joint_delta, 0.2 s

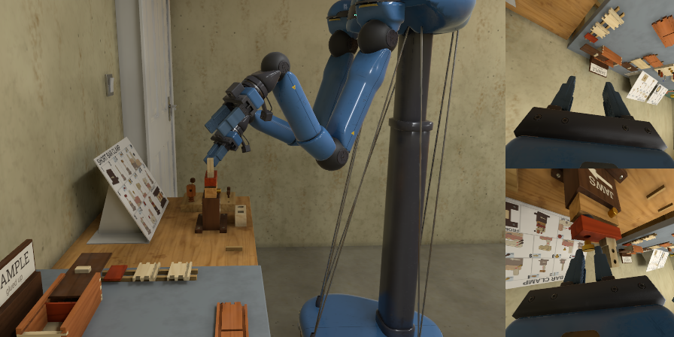R joints -25 13 102 15 -69 -20, 582 74 216, 54 52 -66, -70 71 -2, 21. L joints 30 21 127 0 -97 0, 543 484 386, 66 39 -64, -50 87 1, 52. Torso joints 685. Base. Camera 499 1584 540, -4 -97 -23, -100 4 0

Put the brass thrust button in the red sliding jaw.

R499500497502503497479 B500500500
